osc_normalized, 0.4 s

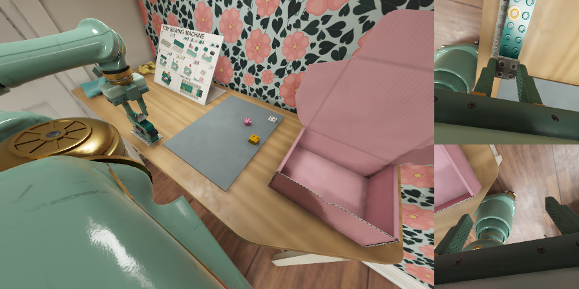R 456 -227 229, 0 0 -100, 0 -100 0, 110. L 224 538 115, 0 -1 -100, 98 18 0, 31. Base. Head 49 49. Camera 159 59 423, 43 50 -75, 75 -66 0

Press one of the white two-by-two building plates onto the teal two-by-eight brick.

[0.000, 0.000, 0.000, 0.000, 0.000, 0.000, -1.00, 0.000, -0.002, -0.043, 0.000, 0.000, 0.000, 0.64, 0.000, 0.000, 0.000, 0.000, 0.000]
